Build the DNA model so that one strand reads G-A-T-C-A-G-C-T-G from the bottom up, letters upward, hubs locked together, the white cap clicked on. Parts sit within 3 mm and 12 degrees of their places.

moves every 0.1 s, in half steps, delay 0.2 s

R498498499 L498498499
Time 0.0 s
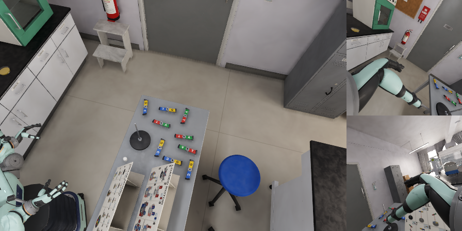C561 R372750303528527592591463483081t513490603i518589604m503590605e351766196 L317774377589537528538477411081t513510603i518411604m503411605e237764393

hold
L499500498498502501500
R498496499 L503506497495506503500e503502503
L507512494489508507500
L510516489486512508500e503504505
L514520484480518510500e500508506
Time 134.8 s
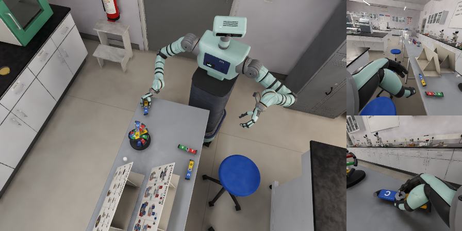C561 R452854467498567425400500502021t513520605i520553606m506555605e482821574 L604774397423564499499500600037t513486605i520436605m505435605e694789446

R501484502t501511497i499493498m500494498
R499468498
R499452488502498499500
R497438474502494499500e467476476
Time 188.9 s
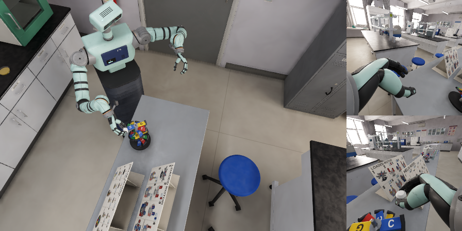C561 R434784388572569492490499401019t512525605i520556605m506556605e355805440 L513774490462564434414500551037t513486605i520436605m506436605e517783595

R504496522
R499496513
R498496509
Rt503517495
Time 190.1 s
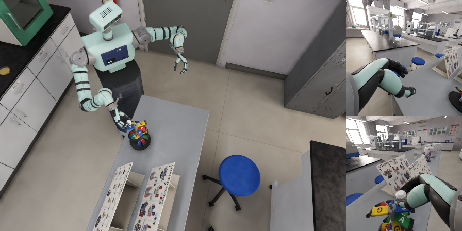C561 R438783398573568494491500400019t513525605i520556605m506556605e359807442 L512774490462564434414500551037t513486605i520436605m506436605e517783595

R525506510497500495500
R517510508497498497500
R507510504
R498508501499500498500
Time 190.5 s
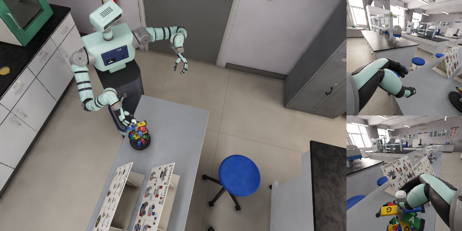C561 R445785400575566492492497400019t513525605i520556605m506556605e362808443 L513774490462564434414500551037t513486605i520436605m506436605e517783595

R496506501
R496506501
R498506501
R498506501
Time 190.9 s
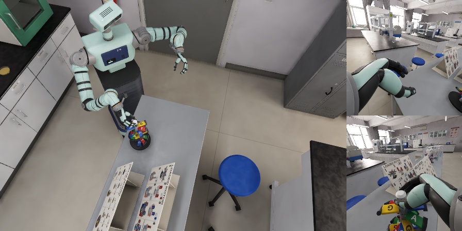C561 R446787400575565492492496400019t513525605i520556605m506556605e361810444 L513774490462564434414500551037t513486605i520436605m506436605e517783595

hold
hold
hold
R497500503
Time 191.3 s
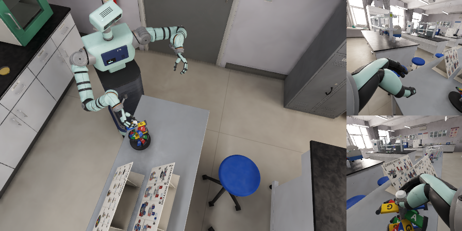C561 R446788400575565492492496400019t514525605i520556605m506556605e361810444 L513774489462564434414500551037t513486605i520436605m506436605e517783595

R497504503
R497506503t501517494m499492497
R499508502
R499510502
R496510501
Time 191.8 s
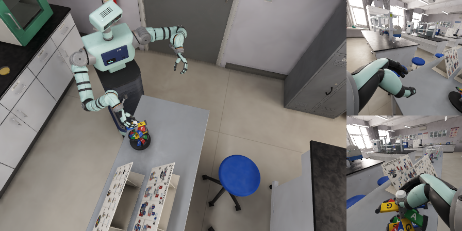C561 R446790400575565492492496400019t513525605i520556605m506556605e360811445 L513774489462564434414500551037t513486605i520436605m506436605e517783595

R496508501
R498512501
R498514501t500515495i499489497
hold
